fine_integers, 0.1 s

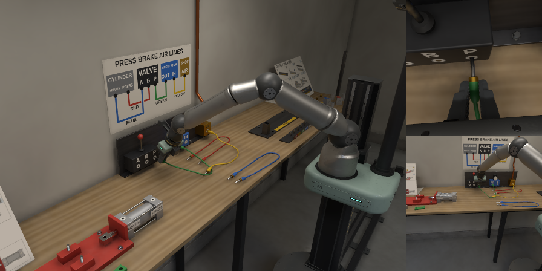R 430 -616 907, 0 -50 -87, -100 0 0, 12. Camera 1304 294 1598, -71 -56 -42, -62 78 2
43003,-61648,90709,19321,-19282,5190,1243

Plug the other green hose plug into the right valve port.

43017,-62148,90809,19311,-19279,5202,0
